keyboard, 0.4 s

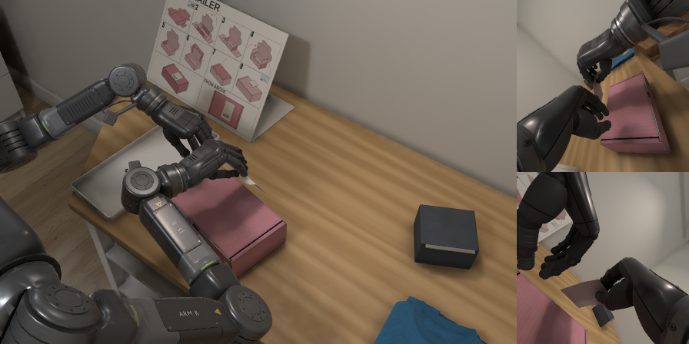R -55 857 795, 68 69 24, 46 -66 60, 0, tips 15 38 124, 21 53 125, 4 52 125, -12 47 122, -28 49 109. L -151 893 859, 27 95 -15, -84 31 44, 8, tips 15 -36 125, 21 -58 126, 4 -58 125, -12 -59 121, -27 -61 109. Base. Camera 1047, -1 74 68, 100 1 0

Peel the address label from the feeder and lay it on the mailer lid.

R> a10 f15 s3 k2 e4 l2
